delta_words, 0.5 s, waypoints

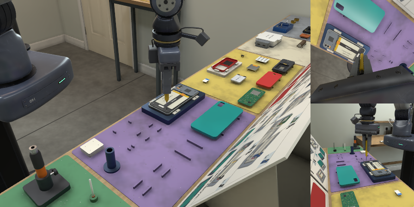R 26 350 608, 0 100 0, 10 0 -99, 11. Base. Camera 449, -1 55 83, 100 1 0

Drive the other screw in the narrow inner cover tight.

R up 1 near 1 ccw 43 close 11 B500500500
